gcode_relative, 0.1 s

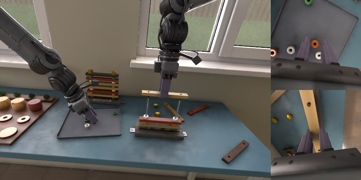R 277 8 195, -4 0 -100, -100 0 4, 21. L 300 286 37, 19 -40 -90, -91 -42 0, 30. Base. Camera -188 110 429, 89 0 -45, 4 -100 6

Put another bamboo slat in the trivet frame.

T1 G91 G1 X-0.2 Y-0.4 Z-1.9 A0.0 B0.0 C0.0 S0.0
